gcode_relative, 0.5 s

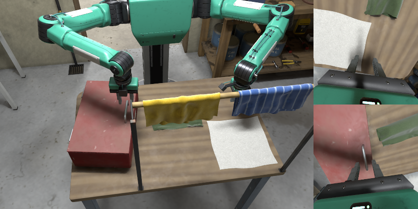R 616 -221 212, 0 -1 -100, 16 99 -1, 38. L 621 273 117, 0 0 -100, -100 0 0, 44. Base. Camera 1380 -193 1091, -63 9 -77, 14 99 0

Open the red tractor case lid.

T1 G91 G1 X-1.4 Y-2.2 Z-19.4 A0.2 B-0.3 C0.1 S32.8
